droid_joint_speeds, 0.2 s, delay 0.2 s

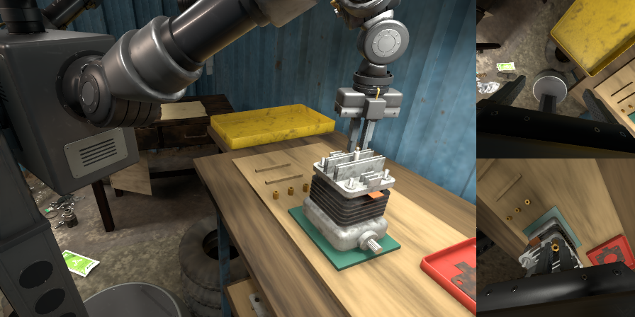R joints -16 125 7 103 -69 29 80, 402 -569 1035, 0 0 -100, 59 -81 0, 13. L joints 127 0 -114 76 -77 42 163, 551 48 1102, 0 0 -100, 0 -100 0, 110. Torso joints 682. Camera -173 -690 1297, 70 53 -48, 61 -79 0

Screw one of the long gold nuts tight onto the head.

[-0.01, 0.02, -0.04, 0.01, 0.05, 0.01, 1.85, 0.79, -0.01, 0.00, 0.00, 0.00, 0.00, -0.01, 0.01, 0.00, 0.005]
